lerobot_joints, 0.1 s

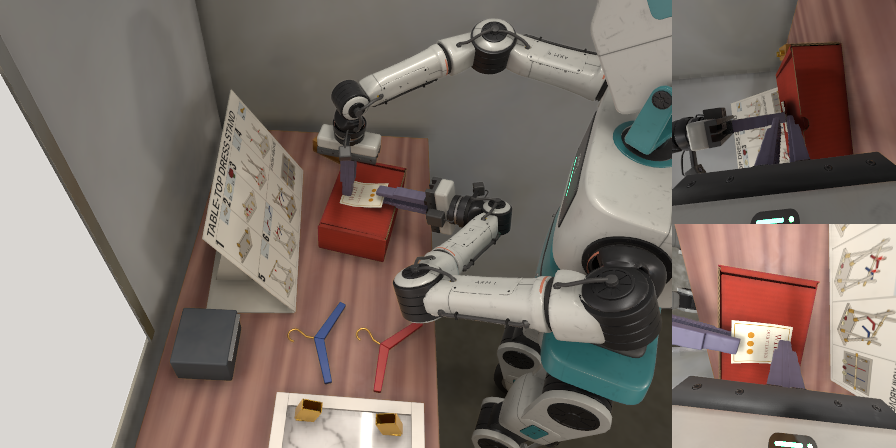R joints 93 7 -107 56 -78 78 -52, 575 -62 95, 0 0 -100, 99 15 0, 0. L joints 60 1 -110 100 -17 -100 18, 491 -71 104, 97 -6 -24, -24 -3 -97, 12. Torso joints 397. Base. Camera 238 754 1066, 26 -57 -78, -91 -41 0
{"right_j1.pos": 93.0, "right_j2.pos": 7.3, "right_j3.pos": -107.3, "right_j4.pos": 55.6, "right_j5.pos": -77.7, "right_j6.pos": 77.9, "right_j7.pos": -52.3, "right_grip.pos": 0, "left_j1.pos": 59.8, "left_j2.pos": 0.9, "left_j3.pos": -109.8, "left_j4.pos": 99.6, "left_j5.pos": -17.2, "left_j6.pos": -100.4, "left_j7.pos": 18.2, "left_grip.pos": 10, "t1.pos": 397.5, "forward.pos": 0.0, "left.pos": 0.0, "turn_left.pos": 0.0}

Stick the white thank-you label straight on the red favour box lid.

{"right_j1.pos": 92.6, "right_j2.pos": 7.2, "right_j3.pos": -107.4, "right_j4.pos": 55.2, "right_j5.pos": -77.7, "right_j6.pos": 77.7, "right_j7.pos": -52.5, "right_grip.pos": 1, "left_j1.pos": 59.4, "left_j2.pos": -0.3, "left_j3.pos": -110.9, "left_j4.pos": 101.0, "left_j5.pos": -17.3, "left_j6.pos": -103.2, "left_j7.pos": 18.6, "left_grip.pos": 10, "t1.pos": 397.8, "forward.pos": 0.2, "left.pos": 0.1, "turn_left.pos": 0.0}
